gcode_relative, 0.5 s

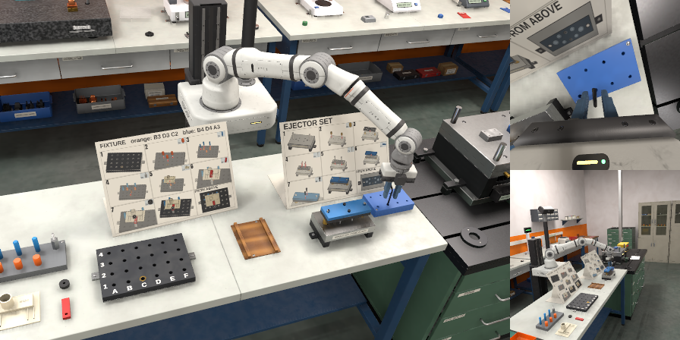R 653 437 73, 2 -1 -100, 34 94 -1, 24. Base. Camera 1633 -515 1150, -71 31 -63, 34 94 8

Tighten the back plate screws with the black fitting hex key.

G91 G1 X0.1 Y-0.1 Z0.3 A0.0 B0.0 C0.0 S0.0
